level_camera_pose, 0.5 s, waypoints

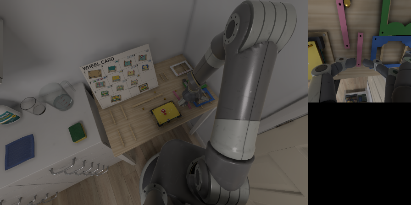R 231 833 438, 8 100 3, 93 -9 37, 15, tips 0 -21 158, 30 122 159, 0 18 160, -30 121 160. Base. Head 20 62. Camera 861, 0 88 47, 100 0 0
R558708359508600503593491537015t500500500i500500500m500500500r500500500 B500500500 E500500

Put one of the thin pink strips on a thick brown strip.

R558713361508600504592491537016t500500501i500504496r500504496
